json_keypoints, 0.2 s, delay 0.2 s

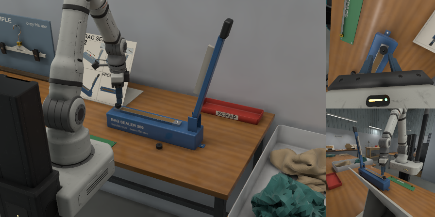R 466 46 931, -2 -2 -100, 89 46 -2, 42. Base. Camera -928 -828 1803, 78 38 -49, 43 -90 -1
{"arm": {"points": [468.3, 47.7, 1051.4, 438.8, 31.8, 932.1, 493.9, 60.0, 930.7]}, "base": [0.0, 0.0, 0.000]}

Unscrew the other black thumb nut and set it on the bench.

{"arm": {"points": [475.1, 56.4, 1017.6, 443.8, 47.6, 898.0, 503.3, 64.6, 897.2]}, "base": [0.0, -0.1, 0.000]}
